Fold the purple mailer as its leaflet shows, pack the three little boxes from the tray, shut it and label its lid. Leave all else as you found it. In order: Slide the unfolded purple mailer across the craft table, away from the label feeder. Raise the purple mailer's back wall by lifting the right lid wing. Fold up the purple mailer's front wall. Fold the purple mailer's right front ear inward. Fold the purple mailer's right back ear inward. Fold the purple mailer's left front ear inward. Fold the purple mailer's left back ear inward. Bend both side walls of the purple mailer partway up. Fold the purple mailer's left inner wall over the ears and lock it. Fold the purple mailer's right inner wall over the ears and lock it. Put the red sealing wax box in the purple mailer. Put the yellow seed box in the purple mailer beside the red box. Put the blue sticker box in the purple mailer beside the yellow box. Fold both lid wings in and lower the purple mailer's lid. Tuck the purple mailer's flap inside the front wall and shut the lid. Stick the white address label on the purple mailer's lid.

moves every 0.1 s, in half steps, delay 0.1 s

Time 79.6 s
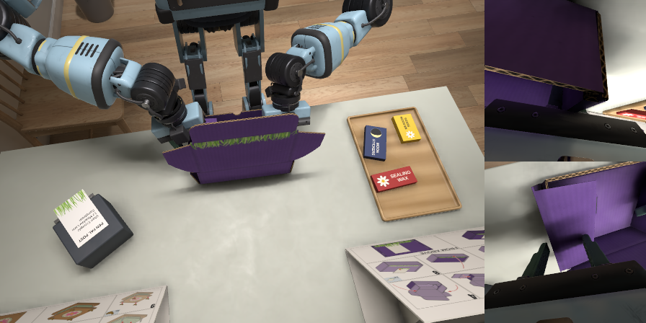C565 R471679341526595484596477518060e385609370 L529692345508583445599500515010e580650429

R499524487470508517500
R498532486470508517500
R495540483471508516500
R494542481473508512500
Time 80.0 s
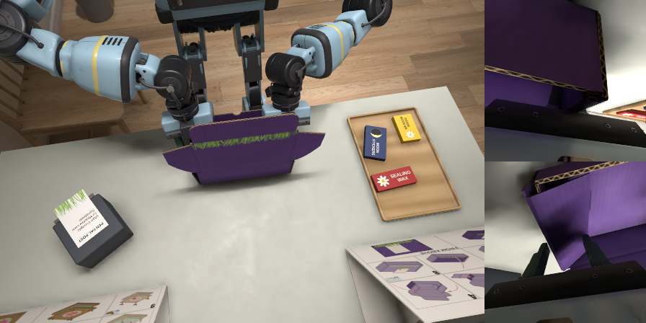C565 R472683339513592462598493517060e391612369 L529692345508583445599500515010e580650429

R492536483474506507500
R493520490
R496508496496502501500
hold
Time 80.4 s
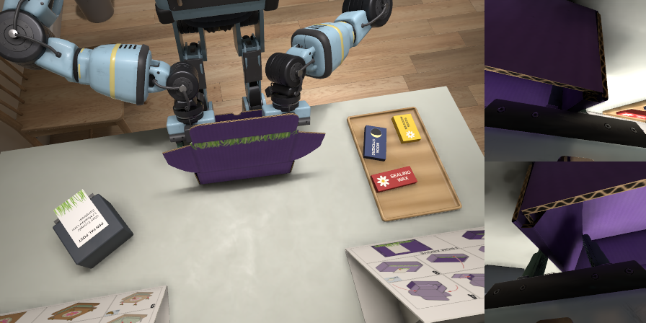C565 R471689337508586450599499515060e394617370 L529692345508583445599500515010e580650429

hold
R497504494492500500460e501500499
R496504493486500499460
R497504497490500498460
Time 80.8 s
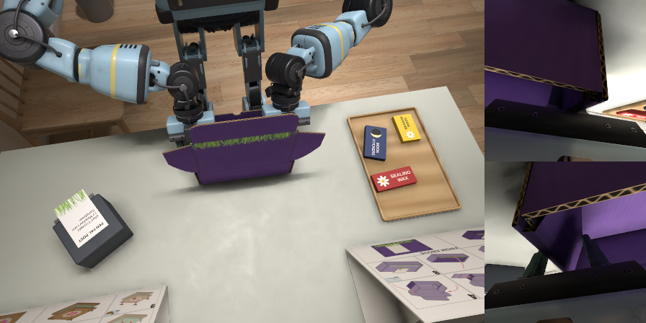C565 R470689336508584446599500514052e394617370 L529692345508583445599500515010e580650429

R497502497497500500460
R499500499500500500470
R495496494
R503494500
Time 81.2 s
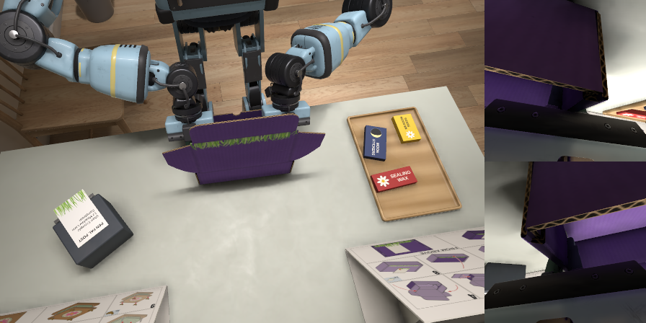C565 R470689336508582443599500513009e393618370 L529692345508583445599500515010e580650429

R503490500500498500500
hold
hold
R503504500
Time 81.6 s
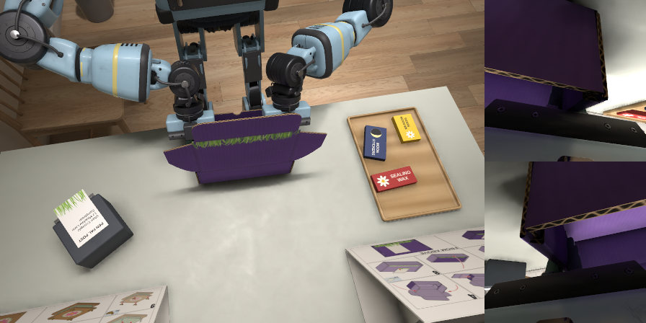C565 R470688336506582443599502513009e394617370 L529692345507583445599501515010e580650429

R503508500
hold
R503504500
hold
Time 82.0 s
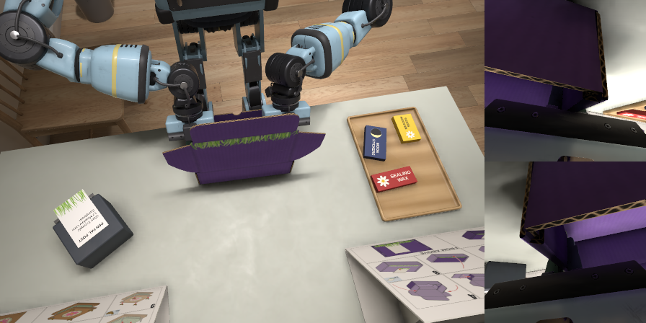C565 R470689336507582443599501513009e394618370 L529692345508583445599500515010e580650429

hold
R500506500500498497509
R500510500
R499514499
R500522500
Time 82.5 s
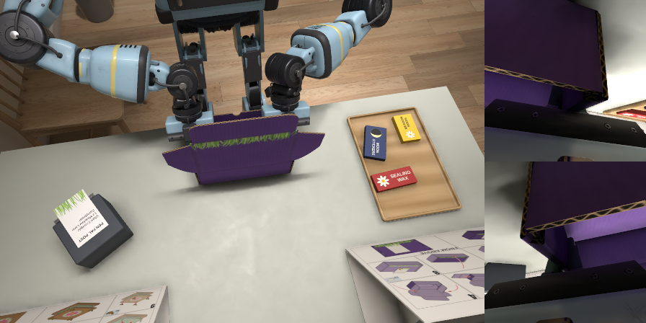C565 R470689336508582443599500514009e393618370 L529692345508583445599500515010e580650429

R500530500501498501509
R500534500503498500500
R499530499
R499530499
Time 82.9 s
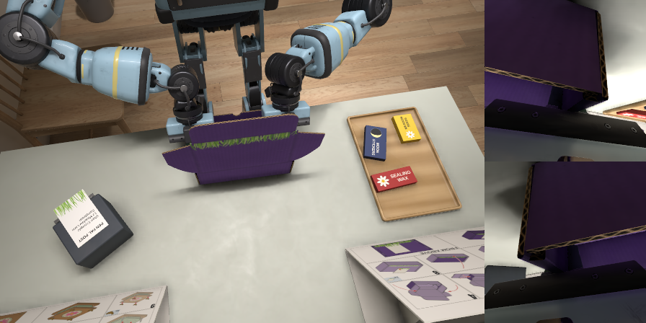C565 R470692336508582444599500513010e394619371 L529692345508583445599500515010e580650429

R500530497
hold
hold
hold
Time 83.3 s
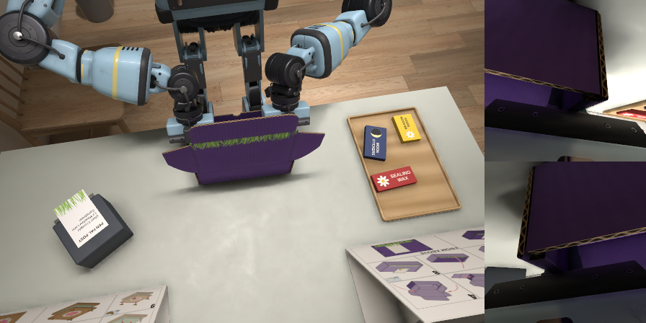C565 R470692336508583445599500513010e394619371 L529692345508583445599500515010e580650429

R500512497496498498520 L503510494496502498540
R501492499497500500500e497492497 L500492494497504500540
R499456501504500502500e492470488 L501452501510504502540
R495418507514498503500e482446484 L505410512525500504528
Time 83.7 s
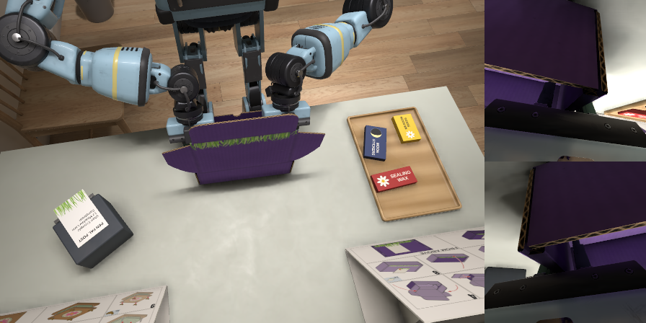C565 R470691336507584447599500513030e394619370 L529690345507584446599500513039e580650428

R485408519532494506500e477430483 L521400532546500506500
R480414529546488506500 L543418547561502507500
R476420525539470504500 L577450548556504505500e542454478
R473426514524450502500 L607478542544506503500e582436500
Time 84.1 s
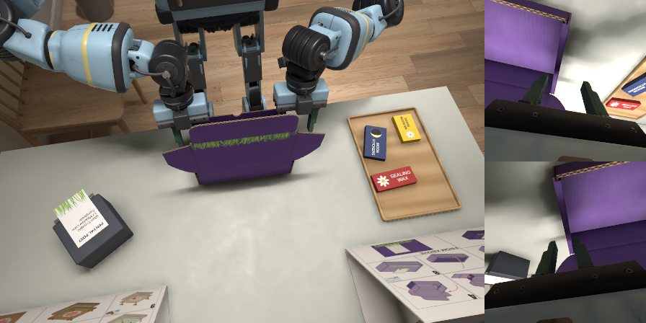C565 R467671340508595468598499520030e389606367 L535671352502597477599501513060e583643419

R470434506510440499500 L624494522531522501500e593426512
R472440502502440496500 L623500498524540500500e572434513
R472446499499440493500 L606506473514556498500
R470448497499438493500 L588512454507568499500
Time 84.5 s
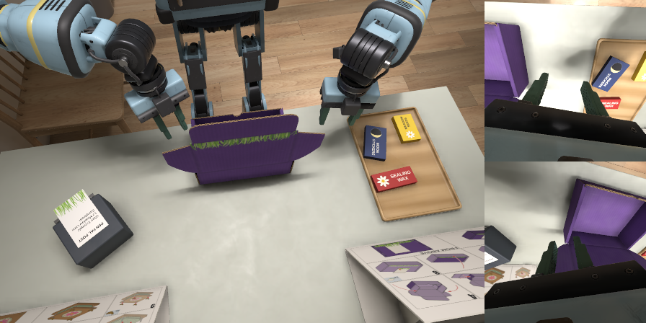C565 R461656341520596480581496559030e378594370 L560669354500600498600500492060e599629420

R475450493499438493500 L576514446501572499500
R482452487497438494500 L572512442499574499500
R493458474496438493500 L569514442499574499500
R500464462495438491500 L567514440499574499500
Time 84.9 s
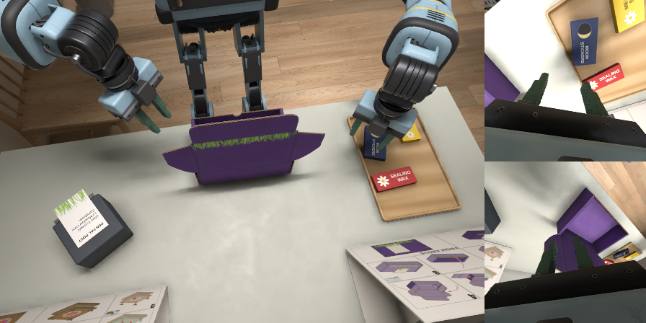C565 R456645339532594490546494589030e369589375 L576671343499600500582501442060e602622416

R511472449495440491500 L566514439499574499500
R519480441492440491500 L565518440497572497500
R529496443492444491500 L556538448497564497500
R530508453493454493500e551508469 L545552461499552499500
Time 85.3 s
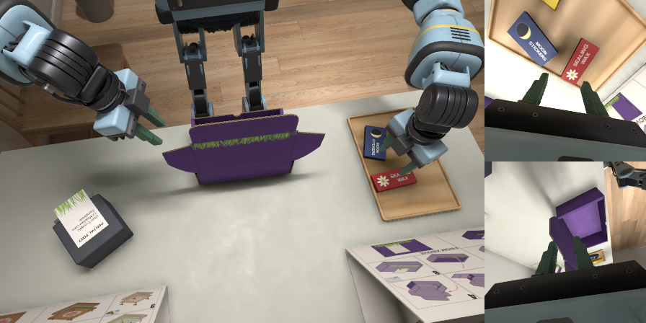C565 R459639328540591501503497600030e373589372 L590674330499600500542500409060e598616408

R519512474496472496500 L525540477499530499500
hold
R500502500
L499502501
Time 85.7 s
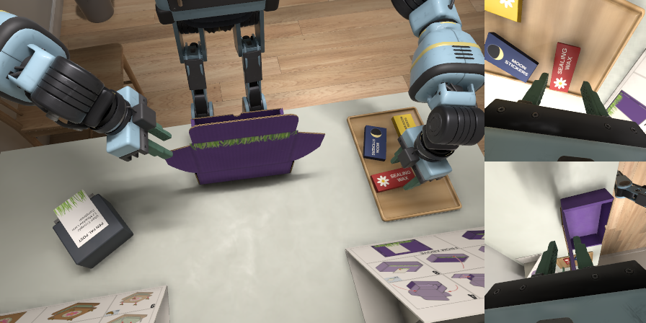C565 R463640323542590506486500599030e380590368 L595680326499600500524500403060e593616403

hold
hold
hold
hold
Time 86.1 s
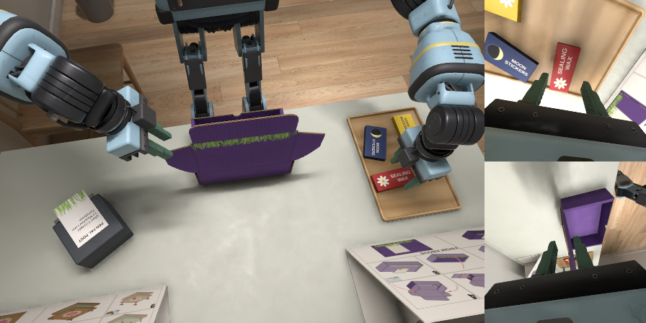C565 R463640323542590506486500599030e380590368 L595681326500600499524500403060e593616403

R499502501 L499500501
R499502501
hold
hold
L501524507
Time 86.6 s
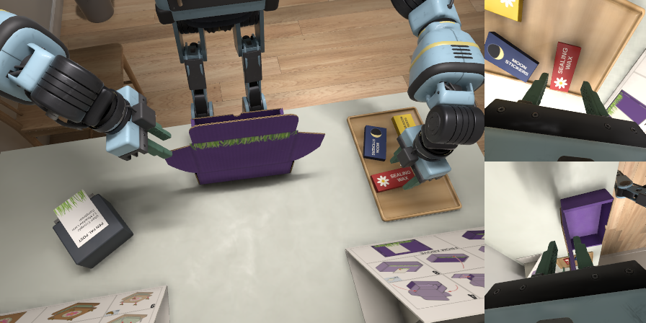C565 R462640323542591506486500599030e379590368 L595681326500600499524500403060e593616403

L502548511
L501556510
L500544503
L500532500
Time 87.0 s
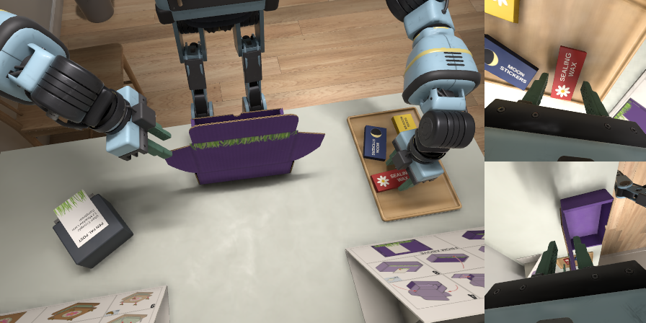C565 R462640323542591506486500599030e379590368 L595688328500600500524500403060e591619404

L500522500
L499510499
hold
hold
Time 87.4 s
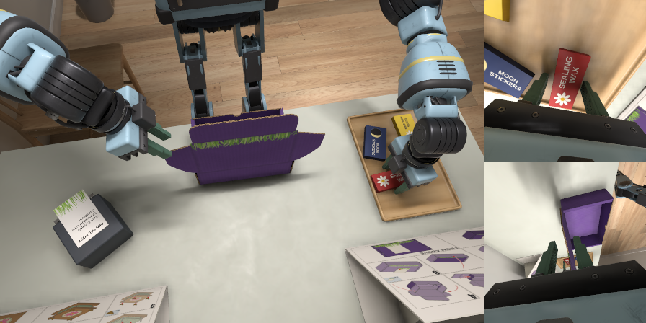C565 R462640323542591506486500599030e379590368 L595693328500600500524500403060e589620403

hold
hold
hold
L503500500
hold
hold
hold
L500500500500500500482
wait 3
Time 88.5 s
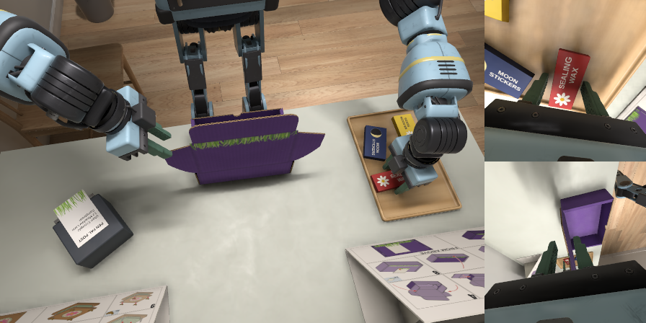C565 R462640323542591506486500599030e379590368 L595693328500600500524500403060e589620403

hold
hold
hold
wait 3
L497474503
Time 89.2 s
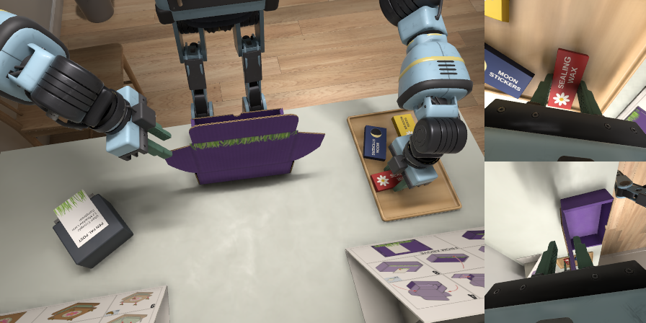C565 R462640323542591506486500599030e379590368 L595693328500600500524500403044e589620403

L494426505500496500500
L477406519500478500500
L450428543501454501500
L431460561503438503500
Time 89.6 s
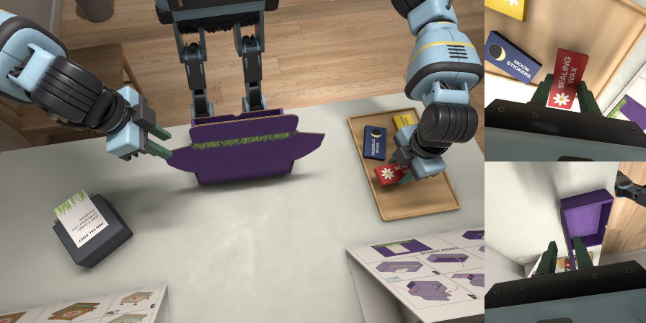C565 R462640323542590506486500599030e379590368 L593680329500600499531499405044e595618407

L422472566501430501500
L420478566501426501500
L418482567503426503500
L412482567503426503500
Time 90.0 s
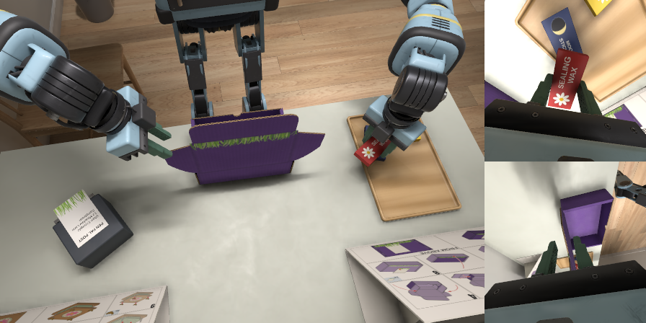C565 R462640323542590506486500599030e379590368 L578673342500600499572499430044e601622416

L404482561504428502500
L393484550503434503500e472530493
L383488535501446501500e470510470
L379492516503460500500e461496452
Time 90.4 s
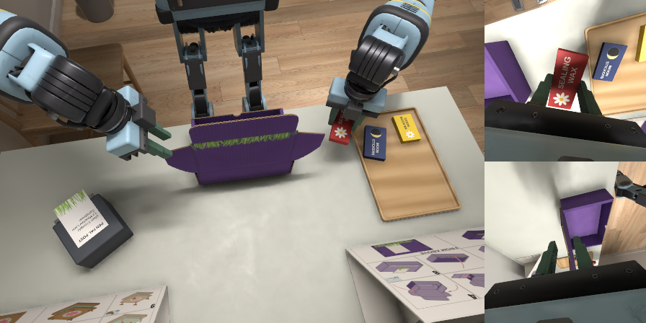C565 R462640323542591506486500599030e379590368 L558669355500600499597500476044e598629419

L378494498501472501500e447488437
L379498487501480501500e435494435
L379502481501486501500e419506439
L381500480501490501500e413498441
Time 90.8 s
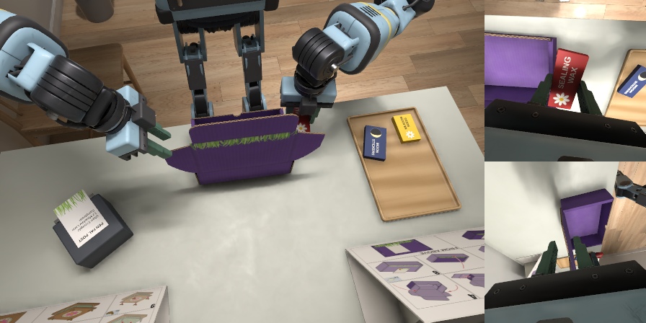C565 R462640323542591506486500599030e380590368 L532668355500600500600500499044e587627407

L379498478500490500500e412486443
L379498478500490500500e404486449
L381500480500490500500
L386504477499490501500
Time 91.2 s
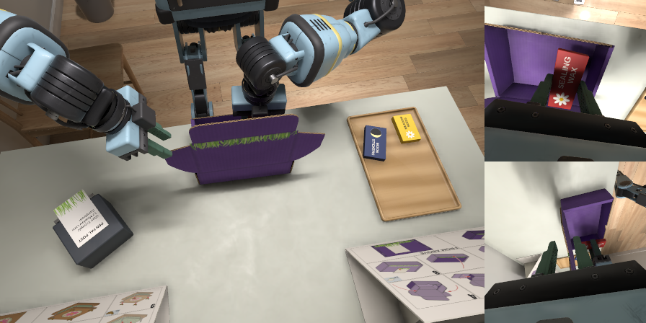C565 R462640323542591506486500599030e380590368 L506669351500600500600500507044e568626395

L399522476499492501500
L427528480499494501500
R500500500 L465516489
hold
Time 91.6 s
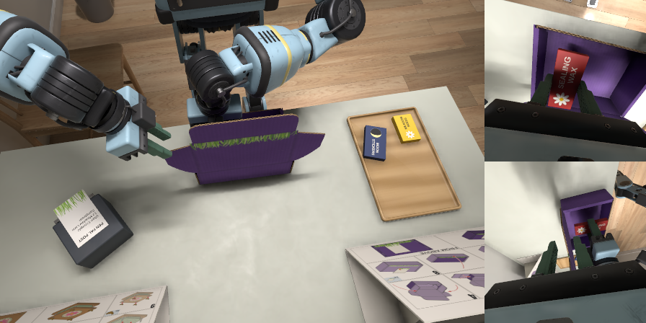C565 R462640323542591506486500599030e379590368 L484672346500600500599500513044e547625390

hold
hold
hold
L502536496
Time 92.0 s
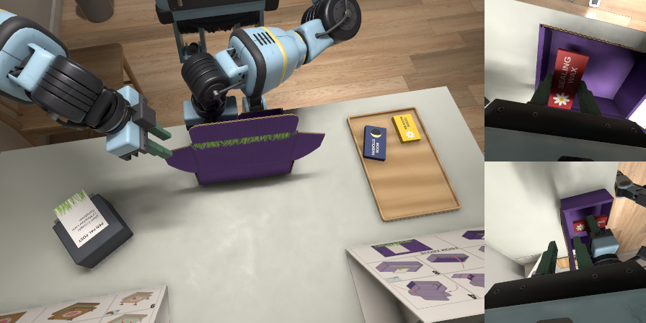C565 R462640323542591506486500599030e379590368 L484672346500600499599500513044e546625390

L503570492503498500500
L502586493
L499578496
L499558501
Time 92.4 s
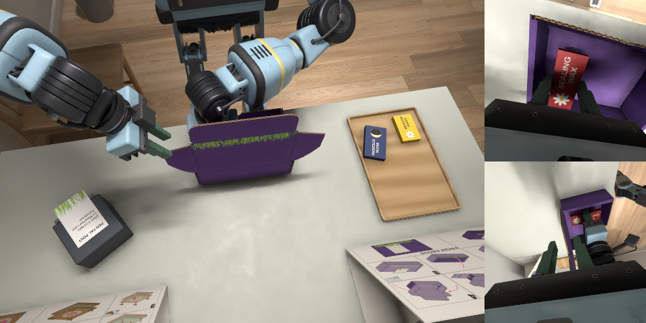C565 R462640323542591506486500599030e379590368 L484684344500600501599500514044e544629392

L500534503e498506504
L500514500
L501508499
hold
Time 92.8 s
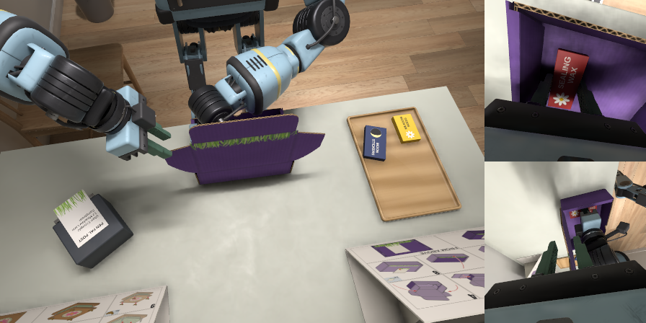C565 R462640323542591506486500599030e379590368 L484693345500600501599500514044e543631394

hold
hold
L500500500500500500507
hold
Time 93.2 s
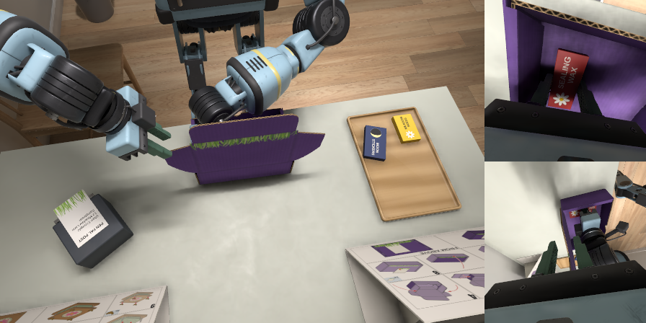C565 R462640323542591506486500599030e379590368 L484694344500600501599500514045e542631394

hold
hold
L500470500
L500418500
L518390502
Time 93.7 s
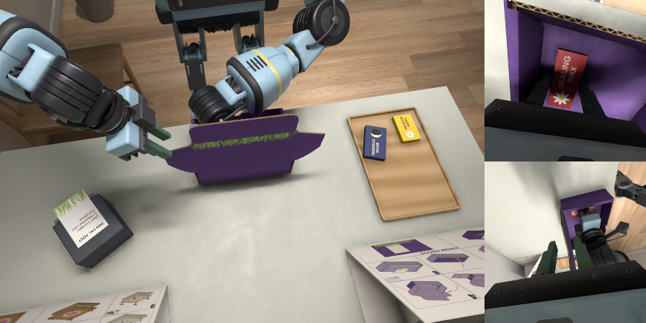C565 R462640323542591506486500599030e379590368 L484692345500600501599500514051e543631394

L549398509
L584430518
L611466523e607496518
L626490525
